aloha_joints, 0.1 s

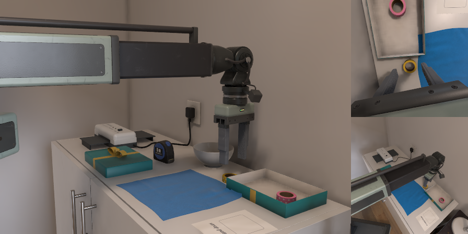R joints -42 210 0 -90 79, 592 488 71, 0 -1 -100, -59 -80 0, 64. Torso joints 627. Camera 638 -398 330, -22 96 -17, 97 23 0
[-0.735, 0.210, -0.006, -1.574, 1.371, 0.58, 0.627]

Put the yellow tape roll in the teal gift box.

[-0.740, 0.210, 0.006, -1.577, 1.386, 0.58, 0.628]
